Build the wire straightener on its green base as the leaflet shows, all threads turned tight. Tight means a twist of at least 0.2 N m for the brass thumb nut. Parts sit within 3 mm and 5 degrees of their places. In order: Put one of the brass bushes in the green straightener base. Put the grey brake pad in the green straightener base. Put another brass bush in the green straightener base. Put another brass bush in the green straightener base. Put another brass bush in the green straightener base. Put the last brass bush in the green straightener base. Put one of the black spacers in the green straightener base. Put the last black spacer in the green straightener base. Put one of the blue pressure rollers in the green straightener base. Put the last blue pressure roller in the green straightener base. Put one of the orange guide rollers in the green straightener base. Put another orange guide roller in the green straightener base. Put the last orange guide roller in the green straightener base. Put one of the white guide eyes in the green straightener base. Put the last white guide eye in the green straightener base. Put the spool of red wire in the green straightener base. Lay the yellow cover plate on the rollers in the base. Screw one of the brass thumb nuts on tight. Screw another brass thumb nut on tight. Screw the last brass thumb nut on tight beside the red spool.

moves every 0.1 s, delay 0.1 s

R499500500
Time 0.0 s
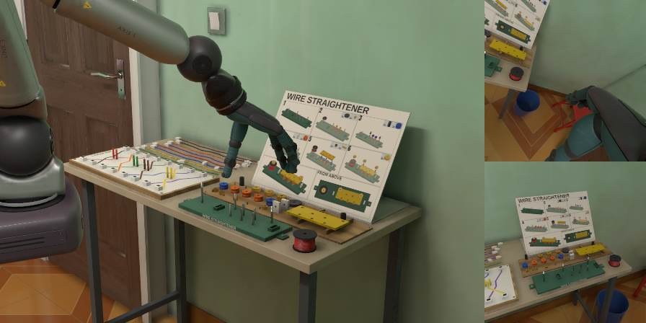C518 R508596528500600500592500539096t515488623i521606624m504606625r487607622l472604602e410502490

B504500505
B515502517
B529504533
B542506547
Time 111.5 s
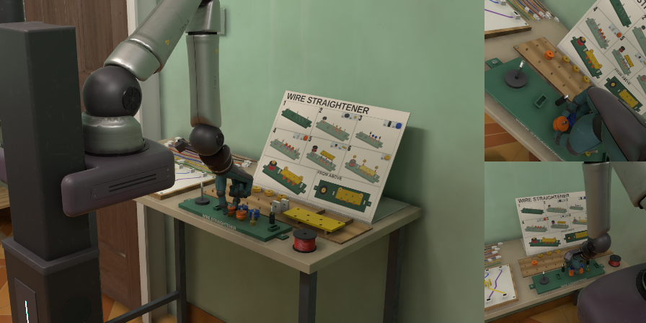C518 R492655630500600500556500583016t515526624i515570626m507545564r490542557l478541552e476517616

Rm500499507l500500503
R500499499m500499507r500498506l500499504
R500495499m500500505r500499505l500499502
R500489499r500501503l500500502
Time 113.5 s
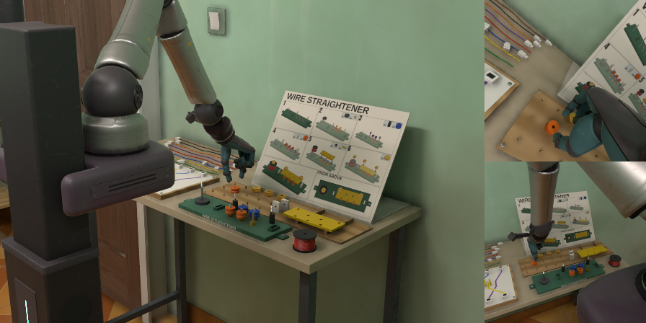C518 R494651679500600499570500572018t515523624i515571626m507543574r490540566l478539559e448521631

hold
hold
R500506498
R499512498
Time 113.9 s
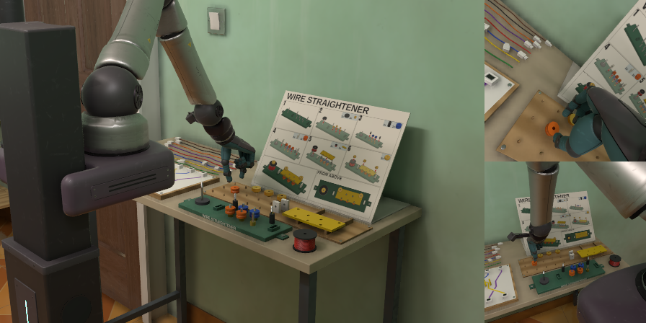C518 R494651680500600500570500572018t515523624i515571626m507543574r490540566l478539559e448521631

R499517498
R500518499
R500516499
R500513498
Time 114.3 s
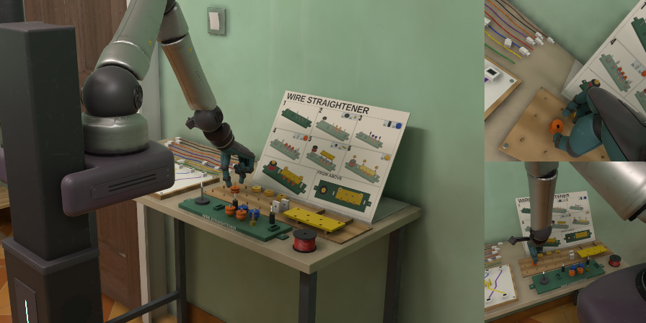C518 R494656680500600500570500572018t515523624i515571626m507543574r490540566l478539559e449525633

hold
hold
R500501499
hold
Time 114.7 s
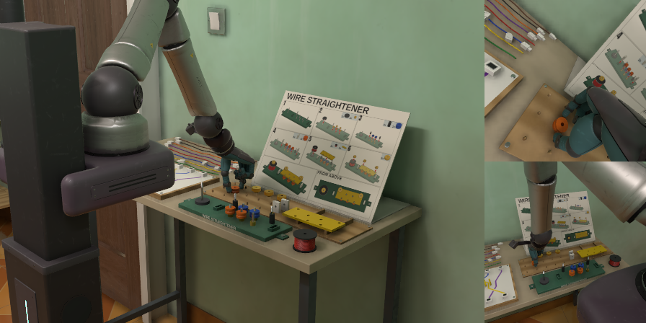C518 R494659679500600500570500572018t515523624i515571626m507543574r490540566l478539559e450527634

hold
R500499499
Rt500504501i500494500
hold
Rt500504500i500494500
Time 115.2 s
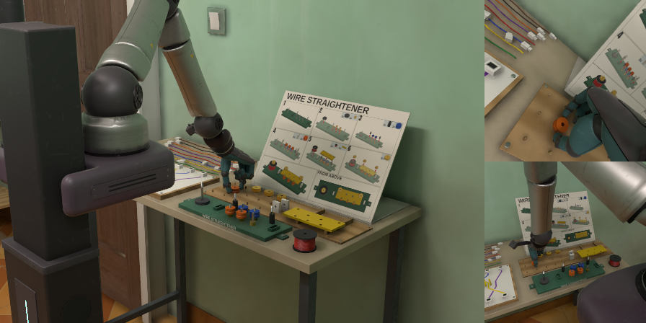C518 R494659679500600500570500572015t515525624i515568626m507543574r490540566l478539559e450527634

Rt499506500i500494500
Rt500503499i500497499
Rt500507498i501493498m500500499r500500498l501500499
R500499499t501508498i501492498m500500497r500500497l501501497
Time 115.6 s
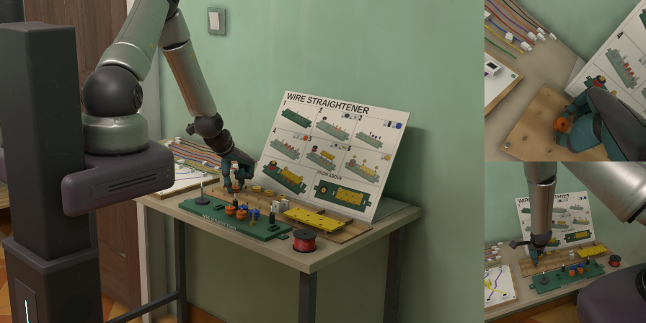C518 R494659679500600500570500572012t515527625i515565626m507543574r490540566l478539559e450527634

R500495499t501509498i501492498
R500489498m500500497r500500497l501500497
R501480491500501500500m500500497r500500497l500500498
R503474482t501506499i501494499m500500497l500500498
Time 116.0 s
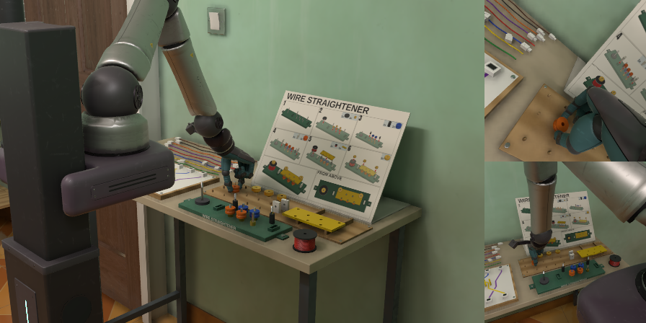C518 R494657679500600500570500572011t515528624i515564626m507543570r490540562l479540556e449525633

R506471465500503500500t501505499i501495499m500500497r500501498l500501499
R510473450500504500500
R511478438500505500500m499501500
R512484432500505500500
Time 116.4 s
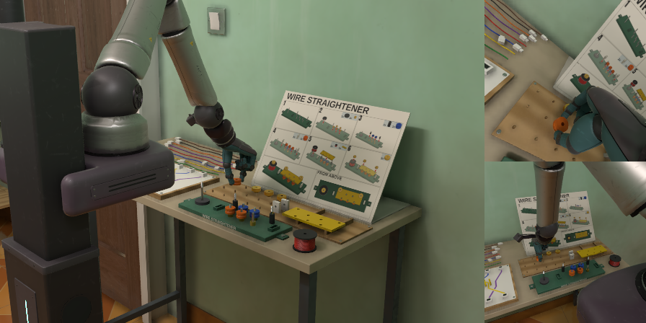C518 R497648666500600500572500569011t515528625i515565626m507544567r490541560l479540554e453515625

R512489430500505500500
R513493428500506500500
R512496428500506501500
R512499428500506501500
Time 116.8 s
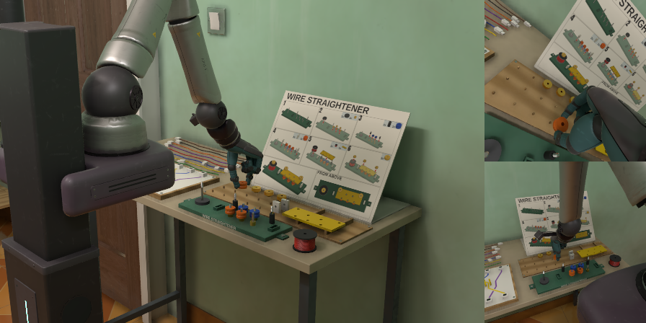C518 R501645647501600500576499565012t515528625i515565626m506544568r490541560l479540554e462509617

R512501429500505500500e533497478
R511504432500505500500
R509506443500504500500
R507508456500504501500
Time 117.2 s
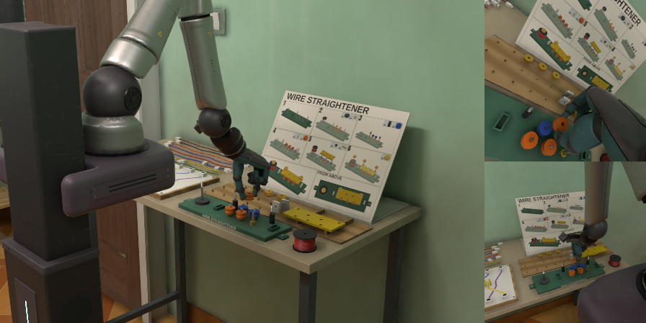C518 R505646625500600500580500561012t515528625i515565626m506544568r490541560l479540554e473508610

R504506473
hold
hold
hold
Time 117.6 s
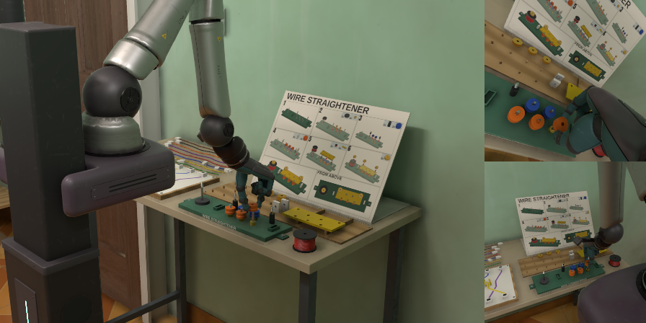C518 R507648617500600500581500558012t515528625i515565626m506544568r490541560l479540554e477510608

hold
R501501499
R501502499
R501504499500500499500
R500507499
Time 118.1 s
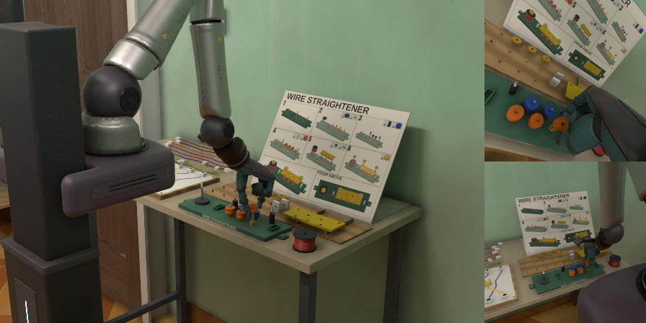C518 R507648616500600500581500558012t515528625i515565626m506544568r490541560l479540554e478510609

R500510499
R500512499
R500514499
R499515498
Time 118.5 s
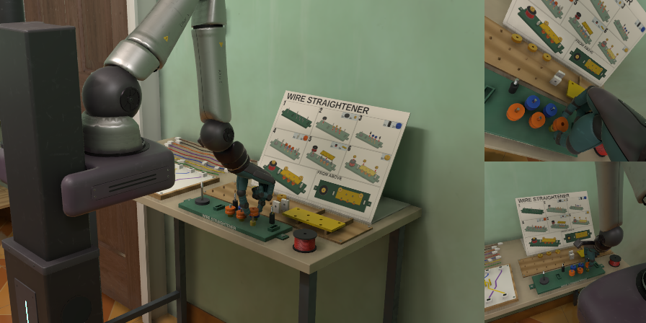C518 R507652616500600500581500558012t515528625i515565626m506544568r490541560l479540554e480514612

R499511499
R500507499
hold
hold
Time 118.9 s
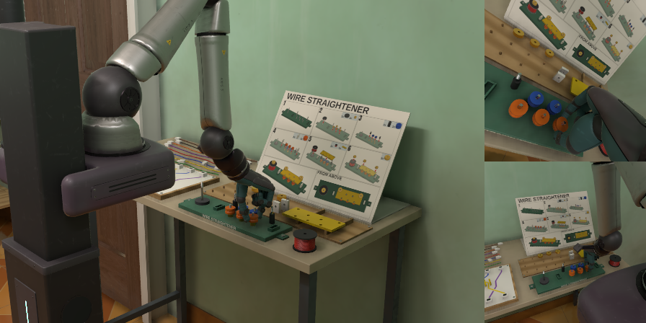C518 R507655616500600500581500558012t515528625i515564626m506544568r490541560l479540554e481518613

hold
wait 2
Rt501503499i500497499
Rt500501500i500501500
Rt500498500i500502500
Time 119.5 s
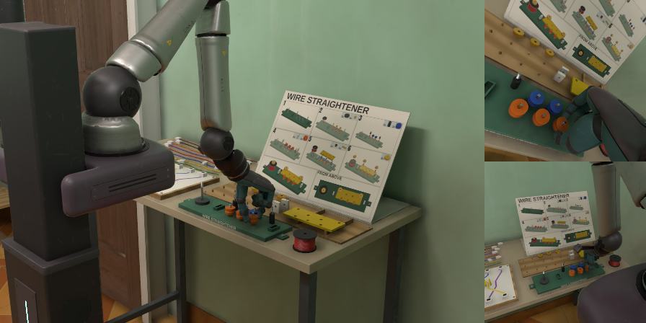C518 R507655616500600500581500558012t516527624i515565626m506544568r490541560l479540554e481518613

Rt500496500i500504500
Rt500495500i500504500
Rt500498500i500504500m500500501r500500501l500500501
Rm500499503r500499503l500499502
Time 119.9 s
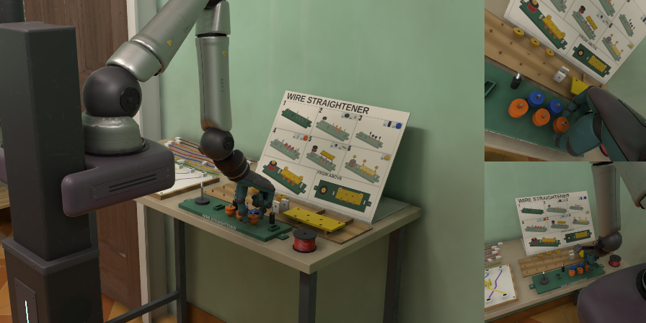C518 R507655616500600500581500558019t515523625i516570626m506544568r490541561l478540555e481518613

Rm500499504r500498503l501498503
R499497499m500499504r500499503l501499504
R499493499i500499500m500500502r500500502l501499502
R501487501500503500500m500500502r500500502l500500502
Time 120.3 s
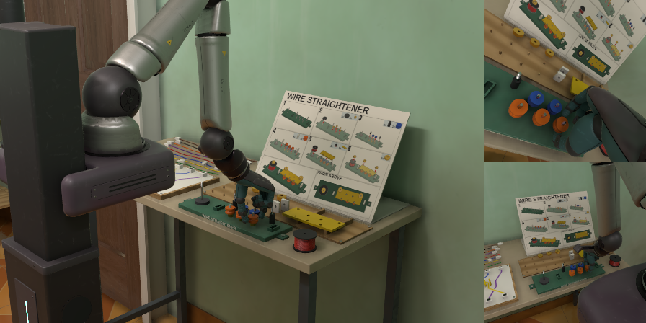C518 R507655616500600500581500558018t515523625i516571626m506543572r490540564l479539558e481517613

R505480506500510500500r500500502
R509479512500521500500r500501501
R514482520500533500500m500501501r500501501
R516486525500542500500
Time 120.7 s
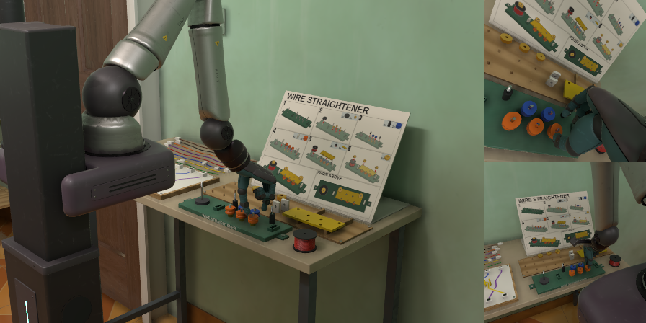C518 R510649619501600500591500542018t515523625i516570626m506543574r490540566l479539559e472511614

R515491526500543500500
R512495525500540500500
R511499524501537500500
R511499526502534500500e380588559
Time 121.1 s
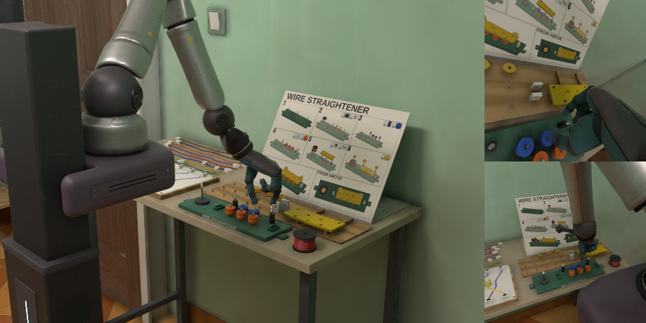C518 R514648626499600498600501498018t515523625i516570626m506544574r490540566l479539559e446518629

R514498531502536499500e390610548
R516498534501540498500
R517500531499543498500
R515505525499541498500e487575512
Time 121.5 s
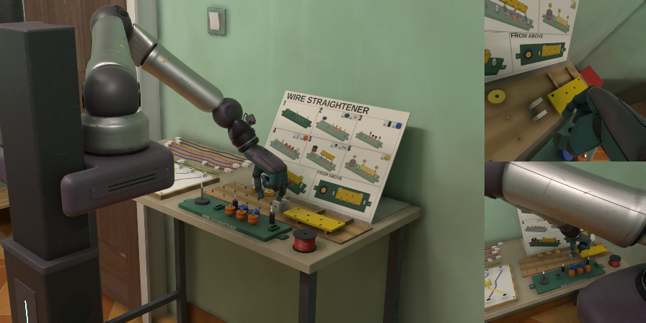C518 R519648636499600501591501458018t515523625i516570626m506544574r490540566l479539559e417552642

R513508519499535499500e507552508
R508507510499523499500e512529505
hold
hold
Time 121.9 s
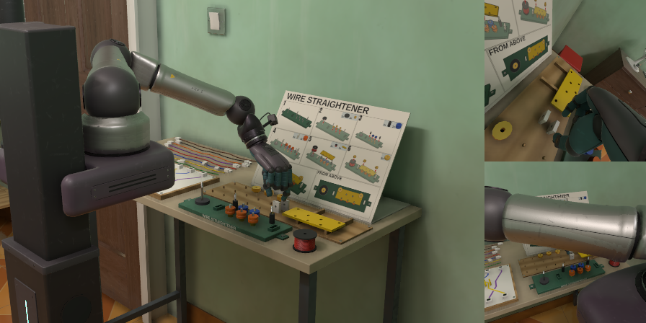C518 R522650641500600499574499433018t515523625i516570626m506544574r490540566l479539559e419565644

R501500499
hold
hold
R500506499501502500500
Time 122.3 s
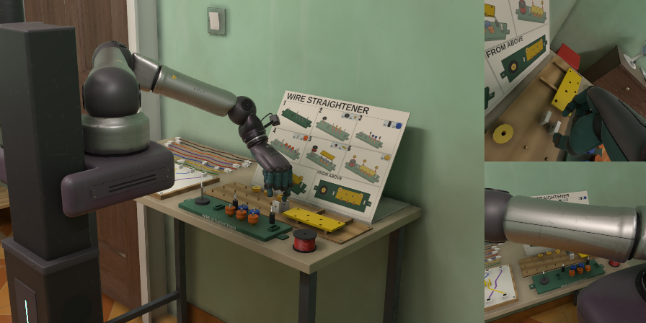C518 R522650642500600499573499432018t515523625i516570626m506544574r490540566l479539559e419565644

R499512498501503500500
R499516498
R500515498500502500500
R500510499
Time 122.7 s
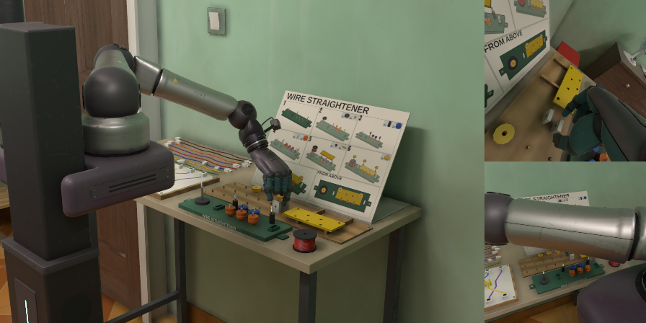C518 R522655641500600500571500430018t515523625i516570626m506544574r490540566l479539559e420568645

hold
hold
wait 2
Rt500506500i500494500
hold
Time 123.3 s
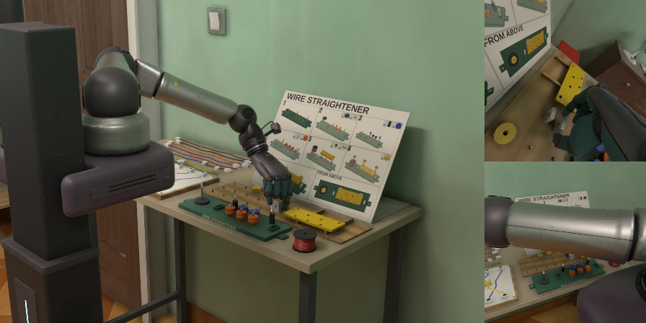C518 R522656642500600500571500429018t515523625i516570626m506544574r490540566l479539559e421569645

Ri500493500
Rt500505500i500493500
Ri500493500
Rt500503499i500495498
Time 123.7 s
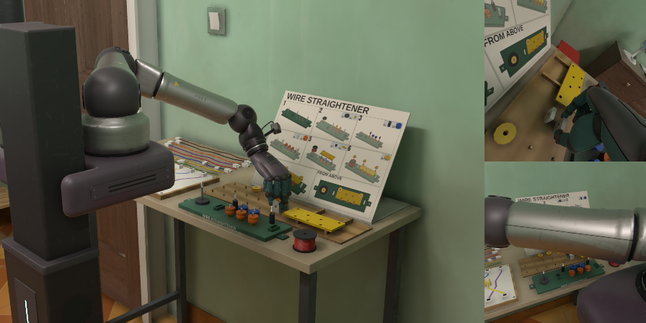C518 R522656642500600500571500429009t515529625i515563627m506544574r490540566l479539559e421569645

Rt500508497i501491496m500500498r500500498l500501498
Rt501513496i502488495m500500497r500500497l501500497
R500497499i502490496m500500497l501500497
R500493499i502490497m500500497r500500497l501501497
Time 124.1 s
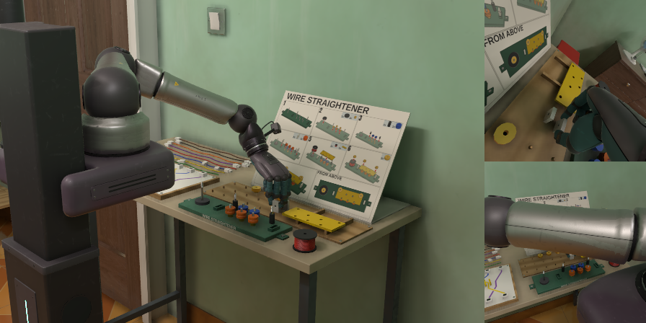C518 R522656642500600500571500429008t515529624i515561625m506544572r490540564l479539557e421569645

R496485499500495500500m500500497r500500497l501500498
R487477499500485500500t501512497m500500497r500500497l500500498
R475470500501470500500t501511497i501489497m500500497r500500497l500500498
R460467501501454501500e461430479
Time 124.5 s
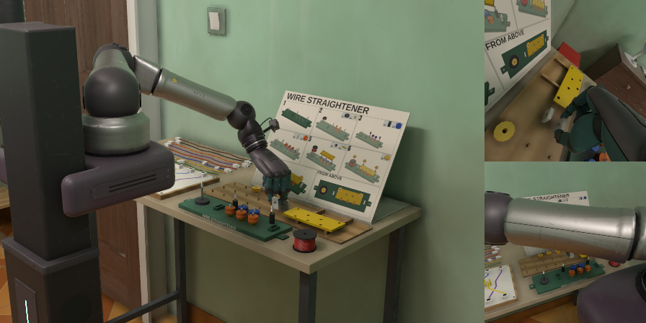C518 R520651642500600500577500436008t515530624i516562625m506544568r491540560l479539554e416561643

R453469501500445500500m500500497r500501497l500501498e473408471
R453475499499445500500e500396465
R456482498499448499500m500500497
R458488498499449499500m500500497r499501499l500501499
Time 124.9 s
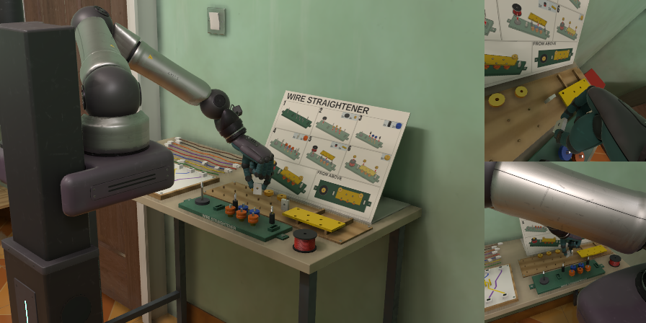C518 R506643642499600500599501486008t515530624i515562626m506544565r491541557l479540552e413531634

R457492500500448499500
R456496504501447499500
R458507507502449499500m500501500r500501499
R462519508503456500500
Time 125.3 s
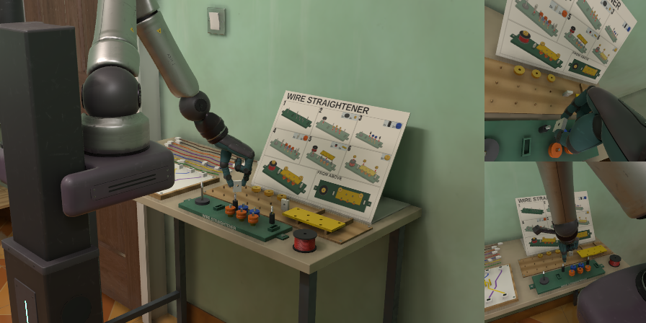C518 R493642641500600497591501541008t515530624i515562626m506544563r490542557l478541551e440507620

R472527505503469501500
R483528503502482502500
R492521500
hold
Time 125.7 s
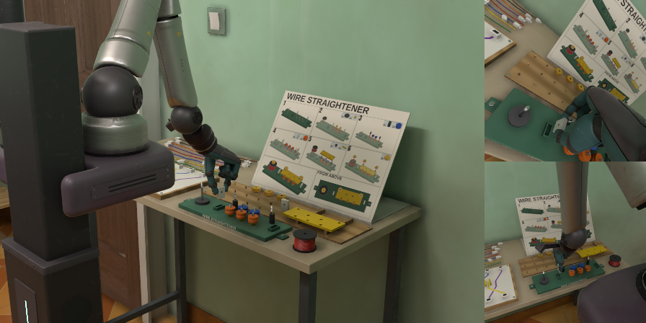C518 R485649643501600500572500569009t515530624i515562626m506545563r490542556l478541551e452512623

hold
hold
hold
R500500498
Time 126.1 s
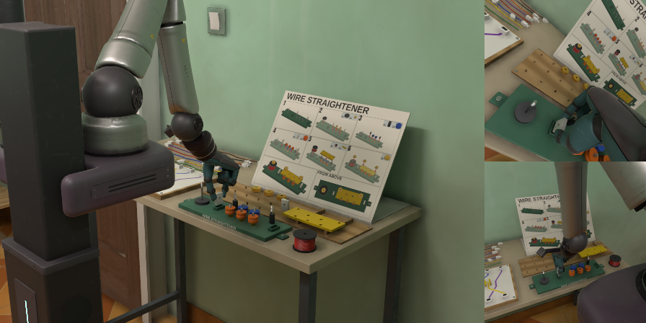C518 R484651643500600500572500570009t515530624i515562626m506545563r490542556l478541551e453513623

R500500498500499500500
R500501498500498500500
R500502499500497500500
R500504499
R500506499
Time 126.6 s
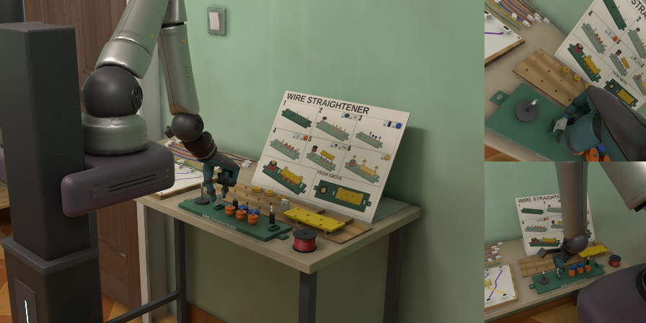C518 R484652643500600500570500571009t515530624i515562626m506545563r490542556l478541551e454513624

R500507499
R500508499
hold
hold
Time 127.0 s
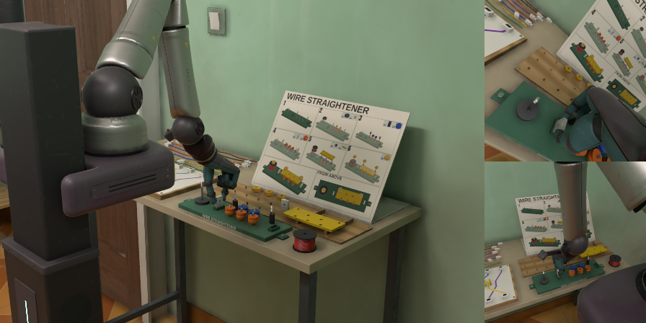C518 R484654643500600500570500572008t515530624i515562626m506545563r490542556l478541551e455516625

hold
hold
Rt500508498i501492498
Rt500502499i500498499
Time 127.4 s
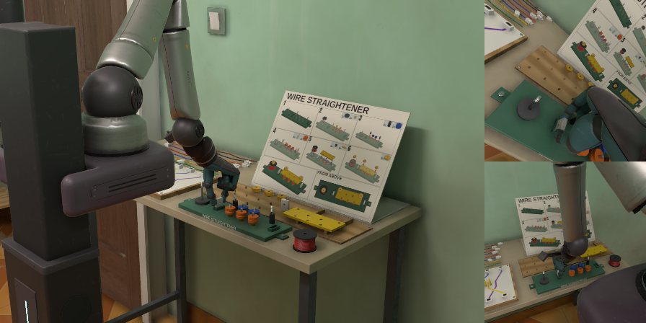C518 R484655643500600500570500572008t515530624i515562626m506545563r490542556l478541551e455516626

Rt500499500i500501500
Rt500497500i500503500
Rt500495500i500506500r500500501
Rt500494500i500507499m500501503r500498503l501498503
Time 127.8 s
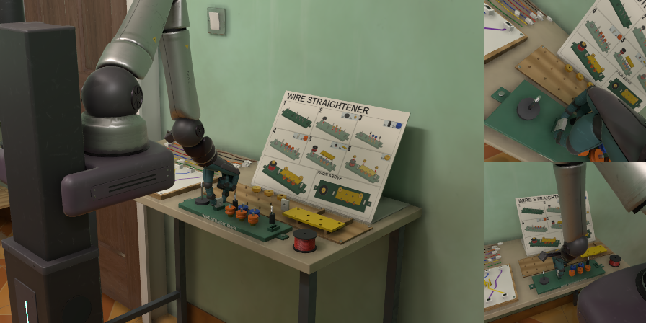C518 R484655643500600500570500572012t515527624i515565626m506545563r490542556l478541551e455516626

Rt500497500i500505500m500498507r500498506l500498505
Ri500502500m500500506r500499504
Rm500500506
R500495499i500499500m500499504r500500502l501500502
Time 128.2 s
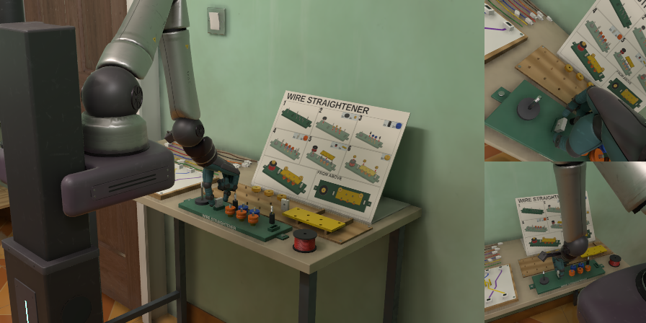C518 R484655643500600500570500572019t515523624i515571625m506545569r490541561l478539556e455516626

R501490499m500499504
R501484499501501500500r500500502
R505481499501505500500r500500502l500500502
R518480499500517500500r500500502
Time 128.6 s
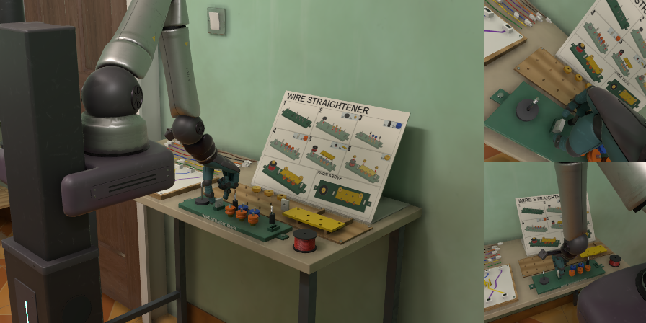C518 R485652643500600500570500571018t515523624i515570626m507544574r490540563l479539557e454513623

R532481499500530499500r500500502l500500502
R543485500499542500500e451504513
R549491499500549500500e432525528
R551496501500552500500
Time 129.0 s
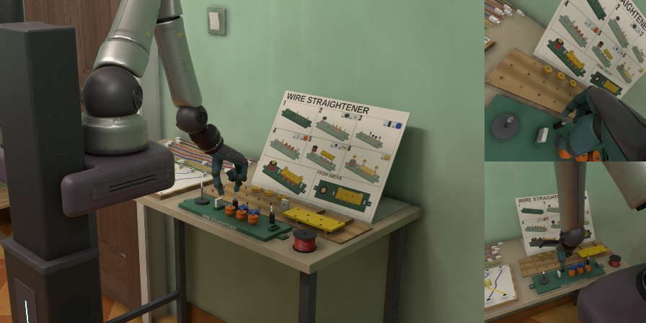C518 R495646642500600499589501545018t515523624i515570626m507544574r490540566l479539560e442512625

R550498504501552499500e404586548
R550498508502551499500e417605545
R554500508502554498500e449617539
R557504506500556498500e487611531
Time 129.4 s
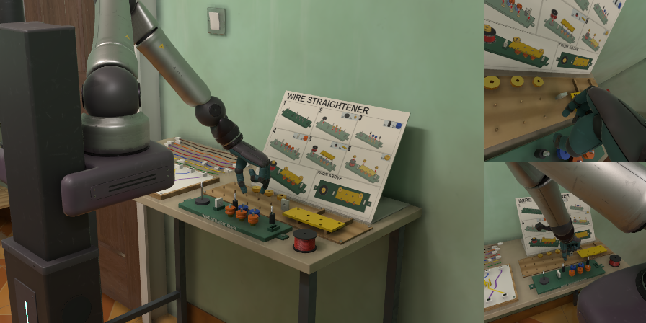C518 R511647643498600500599502489018t515523624i515570626m507544574r490540566l479539560e418540639

R550508503499550498500
R539511500499540498500
R523509498499525499500
hold
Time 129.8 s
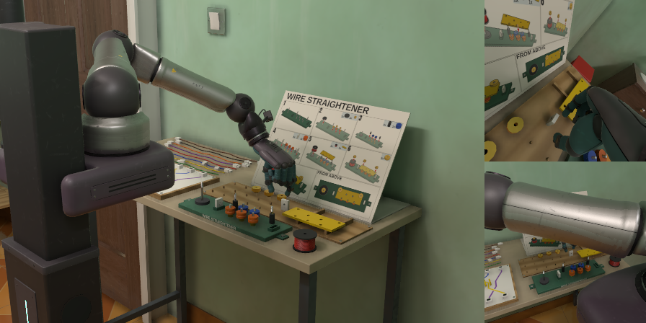C518 R526650645500600500581500442018t515523624i515570626m507544574r490540566l479539560e423563645

R504502498500505500500
hold
hold
hold
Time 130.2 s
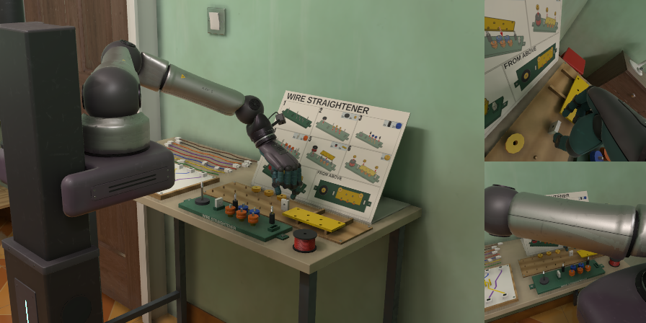C518 R528651645500600500577500436018t515523624i515570626m507544574r490540566l479539560e425565645

R500506498500501500500
R499512498
R499516498
R499515499
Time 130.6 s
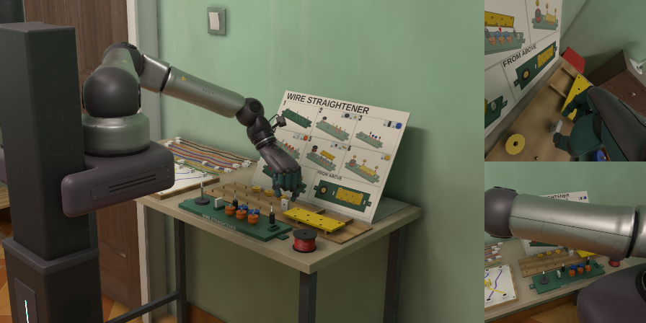C518 R528653645500600500576500435018t515523624i515570626m507544574r490540566l479539560e425567645

R500510499
hold
hold
hold
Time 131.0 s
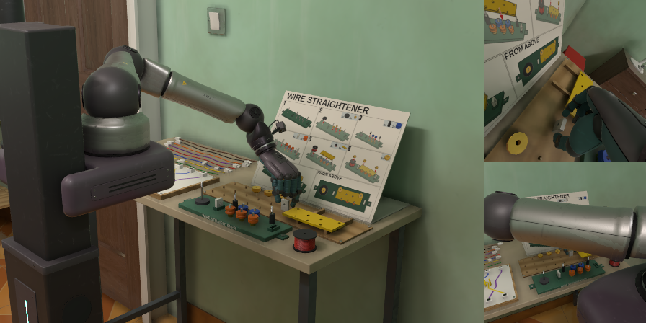C518 R528656645500600500576500435018t515523624i515570626m507544574r490540566l479539560e426568645

hold
Rt500504500i500495500
hold
Rt500504500i500494500
Rt500504500i500494500
Ri500494500
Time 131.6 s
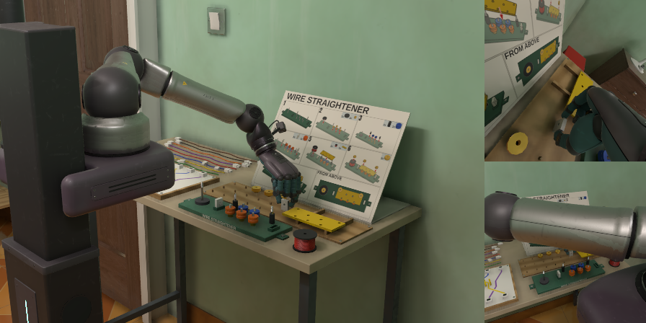C518 R528656645500600500576500435011t515528624i515564626m507544574r490540566l479539560e426568645

Rt500501500i500498500
Rt500503499i501495498l500500499
Rt500508498i501491497m500500498r500500498l500500498
Rt501512497i502489496m500500497r500500497l501500497
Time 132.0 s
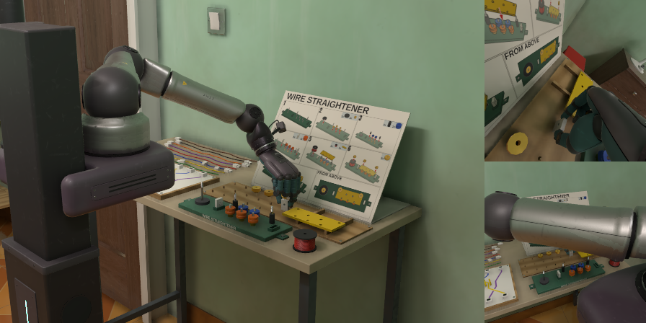C518 R528656645500600500576500435010t515528624i516562625m507544574r490540566l478539559e426568645

Rm500500497
R500497499t501512497m500500497r500500497l501501497
R500493499i501490497m500500497r500500497
R499485497500498500500m500500497l500500498
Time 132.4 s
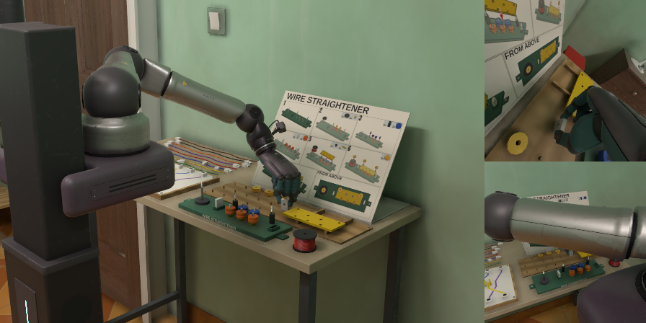C518 R528656645500600500576500435008t515529624i516561625m507544570r490540562l479540556e426568645

R498476493500493500500m500500497r500500497l500500498
R496470485500483500500e489466496
R494469474501471500500m500500497r500501497l500501498e492441491
R492473465501461500500e509416484
